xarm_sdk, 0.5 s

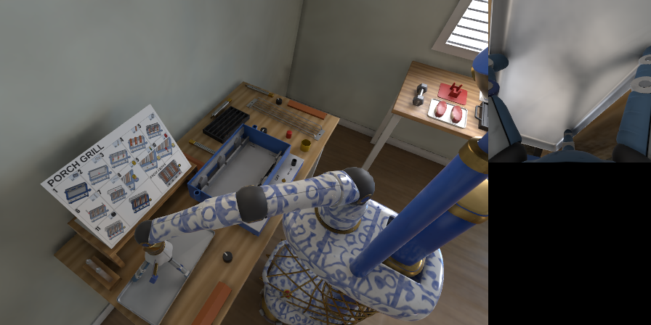R 509 430 29, 0 -1 -100, 100 8 0, 142, tips 0 -95 133, 96 51 131, -97 52 130. Base. Camera 114 576 1020, 32 -55 -77, -85 -53 3
arm.set_servo_cartesian([509.5, 430.4, 29.2, 179.8, 0.4, 94.8])
arm.set_gripper_position(850)
arm.move_thumb(0.0, -94.9, 133.2)
arm.move_index(95.7, 50.7, 131.3)
arm.move_middle(-96.7, 51.6, 130.2)
base.move(0.0, 0.0, 0.0)

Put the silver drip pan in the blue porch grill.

arm.set_servo_cartesian([509.9, 429.8, 88.1, 179.9, 0.4, 94.8])
arm.move_thumb(0.0, -133.2, 96.6)
arm.move_index(95.8, 75.8, 110.2)
arm.move_middle(-96.6, 74.7, 110.2)
base.move(-0.1, -0.2, 0.0)
